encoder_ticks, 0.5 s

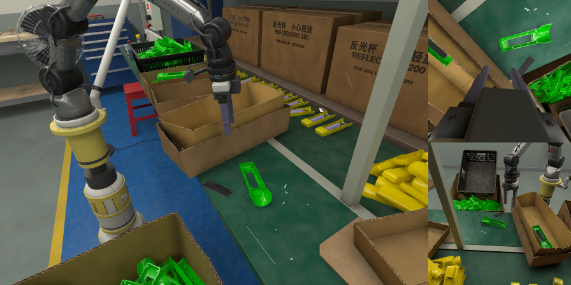R joints -1 32 17 74 8 54 -13, 530 39 157, 6 11 -99, 17 -98 -10, 46. Camera 722 -526 481, -33 78 -54, 93 36 -6
2031,2407,2247,2885,2134,2660,1904,46

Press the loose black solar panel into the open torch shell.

2103,2517,2264,2830,2070,2617,2097,46
